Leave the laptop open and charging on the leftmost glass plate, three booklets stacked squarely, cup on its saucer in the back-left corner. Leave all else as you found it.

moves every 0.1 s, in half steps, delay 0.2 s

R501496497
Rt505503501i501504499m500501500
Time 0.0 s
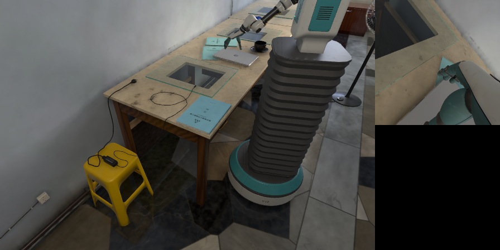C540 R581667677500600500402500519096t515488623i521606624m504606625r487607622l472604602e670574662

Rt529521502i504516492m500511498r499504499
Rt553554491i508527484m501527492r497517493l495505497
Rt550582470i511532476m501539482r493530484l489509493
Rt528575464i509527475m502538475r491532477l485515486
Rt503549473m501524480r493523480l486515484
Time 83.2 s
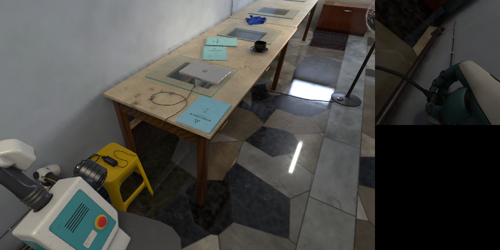C540 R271809438479597513447500415019t519529624i525560625m506565625r490542556l478542551e358746414

Rt500516495i498492497m500491497
Rt501500500i500500501m500499500
Rt500498500i500502500m500502500
Rt500497500i500504500m500504500
R502496499t498491500i501514499m500510499r500499502l500499501
Rt497487500i499519499m500513499r501497503l501497503
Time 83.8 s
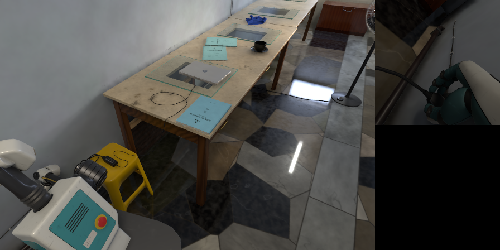C540 R271809438479597513447500415023t519526624i525562626m506567626r490542556l478542551e358747414

Rt497491500i499513500m500508500r500498506l501498505
Rt498497500i499505500r500499504
Ri499499500m500499500r500500503l500500502
Rt499501500m500499500r500500502l500501503
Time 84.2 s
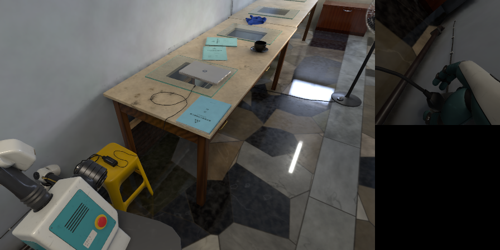C540 R271809438479597513447500415049t516515624i524579625m506578625r490540561l479539555e358747414

R503486498r500500502
R507468496r500500502
R513450494502500503500r500500502l500500501
R524442492505500508500r500500502
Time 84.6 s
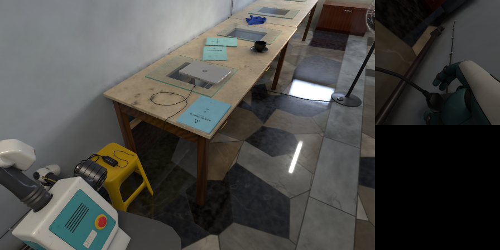C540 R272807438479597513447500415047t515516624i523578625m506577625r490540564l478540558e360747414

R540440492510500515500r500500502l500499501
R554438492513500520500
R550446492512500519500
R527468495507500512500l501500501
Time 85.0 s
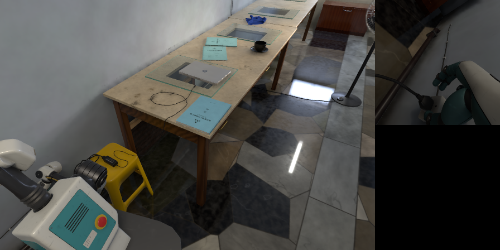C540 R278795437470593519447500415047t515516624i523578625m506577625r490540566l478539559e373754414

hold
hold
hold
hold
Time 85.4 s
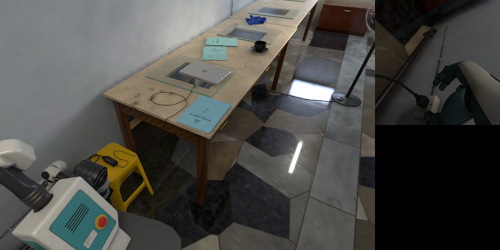C540 R281792437465591522447500415047t515516624i523578625m506577625r490540566l479539560e379755414

R501488497
R499474498e494478499
R498460501501500502500e493458497
R498450501e494440494
R502450499e496436493
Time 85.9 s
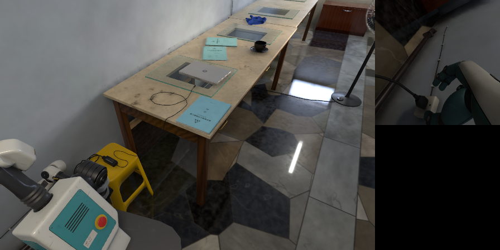C540 R281790436465591522447500415047t515516624i523578625m506577625r490540566l479539560e379755414

R499442498e494434494
R499438498e494434494
R502446499500500500500e497436495
R502452499e498436494
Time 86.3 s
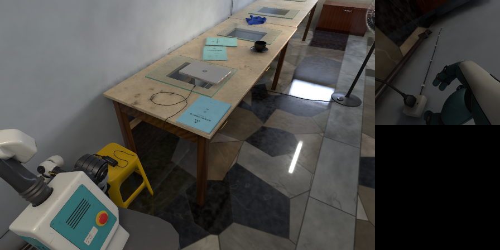C540 R280779437464591522447500415047t515516624i523578625m506577625r490540566l479539560e378742413

R502458499e496436493
R501454497e496436493
R501456497e496436493
R502454499e497436495
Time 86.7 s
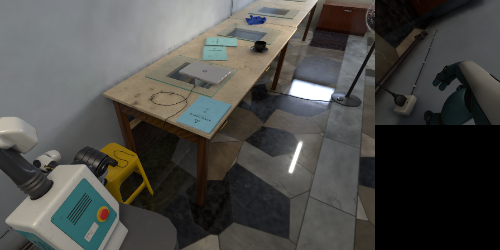C540 R280769437464591522447499415047t515516624i523578625m506577625r490540566l479539560e378726411

R502456499e497436495
R502452499e495436496
R503456498e495438496
R502454499e495436496
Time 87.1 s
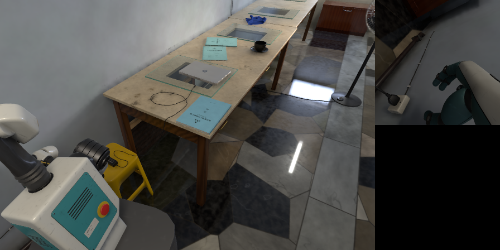C540 R280761437464591522447499415047t515516624i523578625m506577625r490540566l479539560e377717410

R501458497e495436496
R501456497e495436496
R503454498e495436496
R503454498e494434499
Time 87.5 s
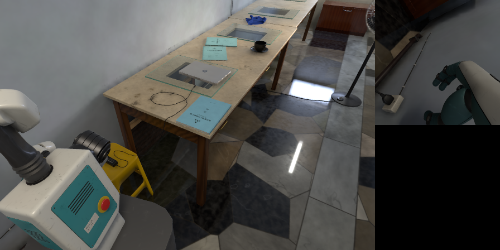C540 R280751437464591522447499415047t515516624i523578625m506577625r490540566l479539560e377701409

R502452496e493434497
R502454496e493434497
R503454498e492434498
R503456498501500497500e492432498
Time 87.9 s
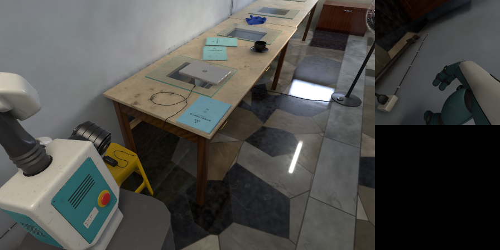C540 R281744437464591522447499415047t515516624i523578625m506577625r490540566l479539560e377692409

R502462499e490432499
R502474499e490442499
R503486498e494464502
hold
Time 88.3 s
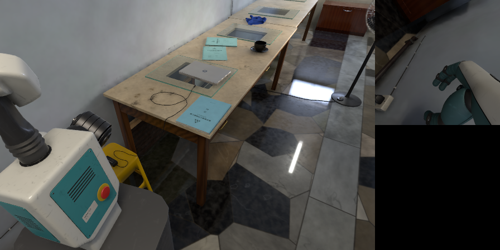C540 R281736437465591522447500415047t515516624i523578625m506577625r490540566l479539560e375679408

hold
hold
hold
R502494499
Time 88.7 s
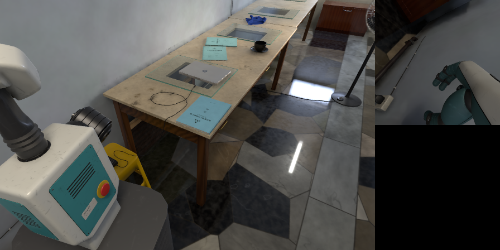C540 R281735436465591522447500415047t515516624i523578625m506577625r490540566l479539560e375674408

R502492499
R499466506497510499500
R495434518494524499500
R495410522493534500500
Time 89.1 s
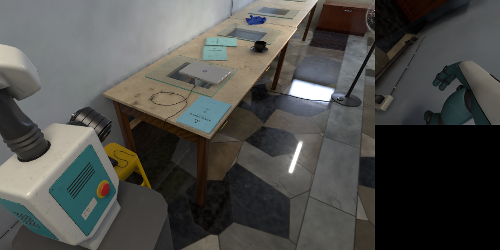C540 R281733437466591522445500416047t515516624i523578625m506577625r490540566l479539560e375675408

R498404520493538500500
R502402515492538503500
R504402514490538504500
R509404511490538506500
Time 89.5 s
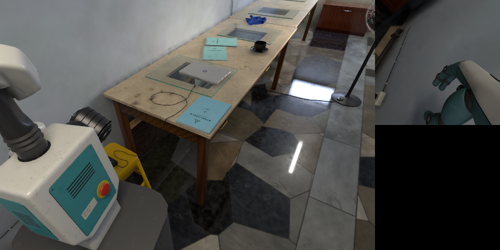C540 R281718441471593525428496430047t515516624i523578625m506577625r490540566l479539560e378676408

R513400509488538507500
R517404504486536509500
R519404500486536511500
R522408498485536514500
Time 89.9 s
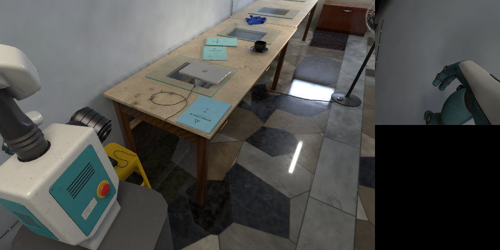C540 R283697444474593524412487455047t515516624i523578625m506577625r490540566l479539560e382678409

R525406494485534514500
R526410493484532515500
R530410491483532518500
R533414489483532518500
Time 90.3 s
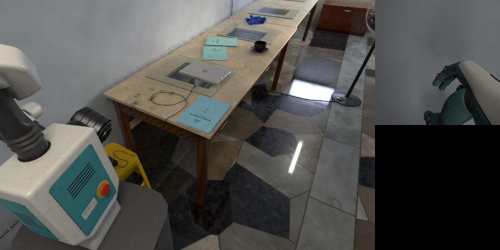C540 R287679443470593521406474478047t515516624i523578625m506577625r490540566l479539560e385680410

R535416488481530519500
R535418485480528520500
R538420485481526522500
R528444487486518516500
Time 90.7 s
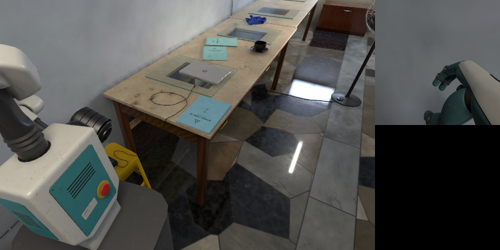C540 R294662441461591516408460503047t515516624i523578625m506577625r490540566l479539560e388681410

hold
hold
R499496498
hold
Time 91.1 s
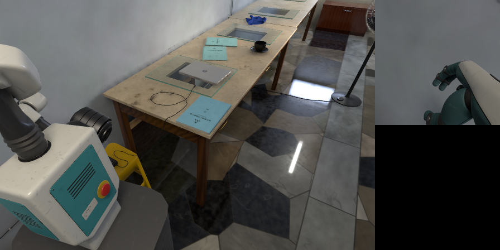C540 R297656439456589514412455513047t515516624i523578625m506577625r490540566l479539560e390681410

B499500500
B495502501
B487504503
B479507506
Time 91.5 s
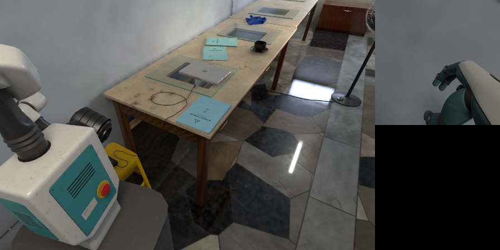C540 R297656439456589514412455513047t515516624i523578625m506577625r490540566l479539560e390681410

B471510508
B464512509
B457514510
B451516512
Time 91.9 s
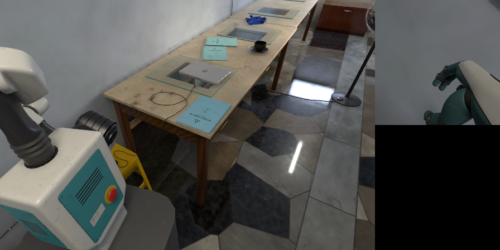C540 R303656431456589513411455511047t515516624i523578625m506577625r490540566l479539560e395681405

B445518514
B442518515
B438520515
B435521516
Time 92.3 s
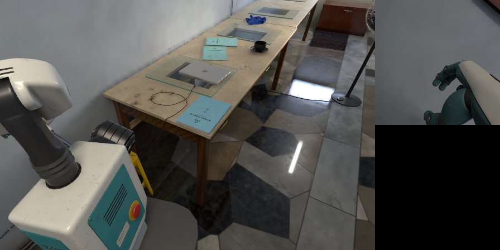C540 R318656414456589512411455508047t515516624i523578625m506577625r490540566l479539560e410681392

B431522517
B430522518
B429522518
B430522517
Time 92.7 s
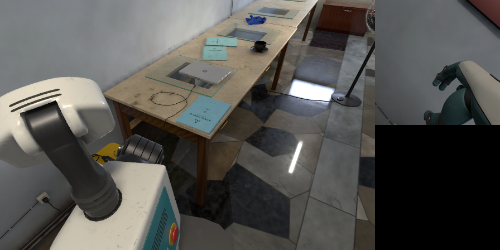C540 R339655393455589509411455503047t515516624i523578625m506577625r490540566l479539560e431681376

B431522517
B433522517
B437520516
B440519515
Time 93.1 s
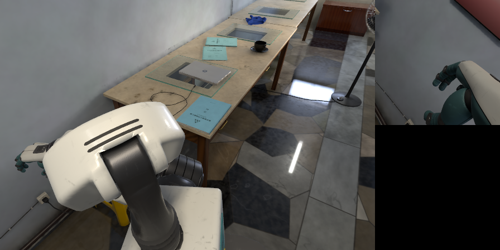C540 R364655369455589507411455498047t515516624i523578625m506577625r490540566l479539560e460681356

B446518514
B450516512
B457514511
B464512509
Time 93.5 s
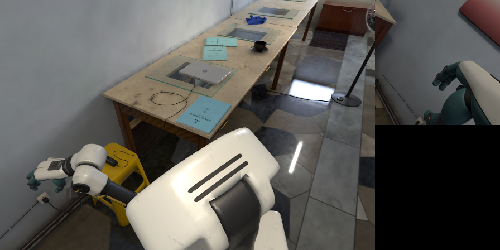C540 R381655355454589505411455495047t515516624i523578625m506577625r490540566l479539560e475681346

B470510508
B478507505
B485505504
hold
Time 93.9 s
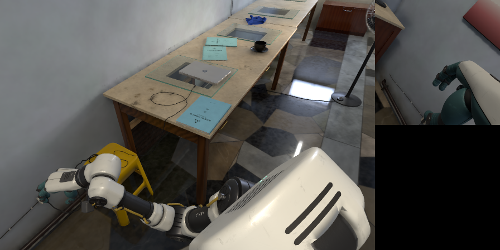C540 R394655344454589504411455493047t515516624i523578625m506577625r490540566l479539560e490681337

B498500500
B499497500
B498495500
B497493500
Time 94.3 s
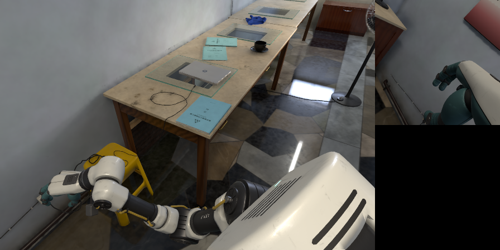C540 R395656343454589504411455492047t515516624i523578625m506577625r490540566l479539560e492681336

B495491500
B493489500
B492486500
B492484500
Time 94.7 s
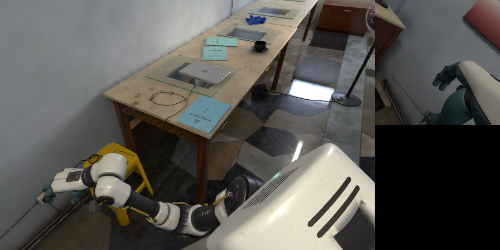C540 R397655346454589504411455492047t515516624i523578625m506577625r490540566l479539560e493681339

B491482500
B489481500
B488478500
B487476500
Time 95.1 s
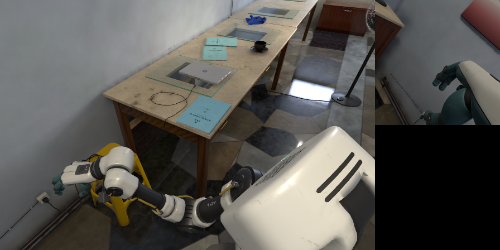C540 R402656354454589504411455492047t515516624i523578625m506577625r490540566l479539560e499681347

B486474500
R502498499 B485473501
B485471501
B484469500
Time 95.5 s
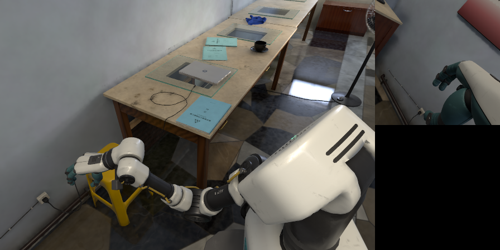C540 R408656364454589504411455492047t515516624i523578625m506577625r490540566l479539560e505681357

B482467500
B481465500
B480463500
B480462500
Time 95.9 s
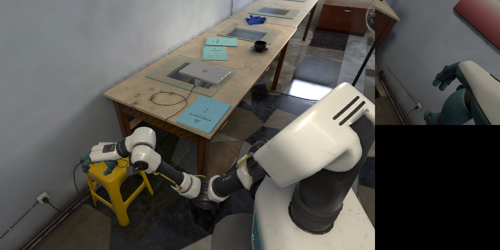C540 R415656375454589504411455492047t515516624i523578625m506577625r490540566l479539560e511681366

B479461500
B478460500
B478459500
B477457500
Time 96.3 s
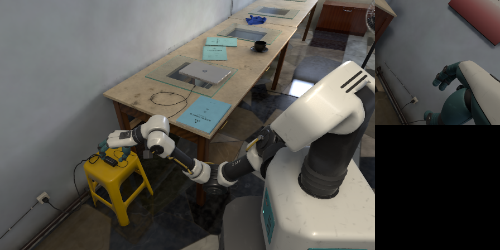C540 R425656391454589504411455492047t515516624i523578625m506577625r490540566l479539560e521681382

B477455501
B476455501
B475453500
B475453500
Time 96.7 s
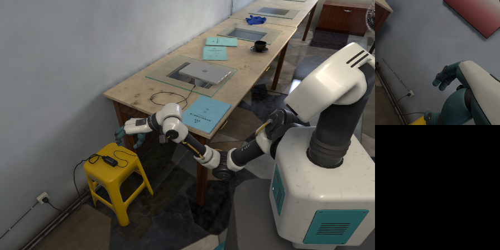C540 R437656410454589504411455492047t515516624i523578625m506577625r490540566l479539560e534681404

B474452500
B474452500
B474452500
B474451501
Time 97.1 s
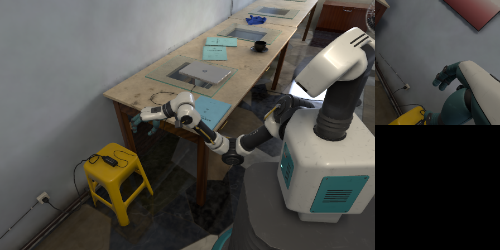C540 R448656427454589504411455492047t515516624i523578625m506577625r490540566l479539560e543681418

B473450501
B473449500
B473450500
B473450500
